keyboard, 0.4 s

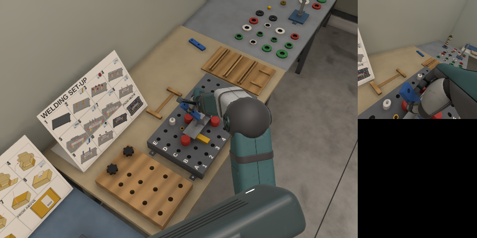R 41 1030 826, -38 92 11, 29 1 96, 11, tips 14 28 124, 16 63 124, 7 45 63. Base. Camera 2050, 0 80 60, 100 0 0

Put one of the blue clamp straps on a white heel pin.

> d35 r17 w63 i1 e8 j4 x11
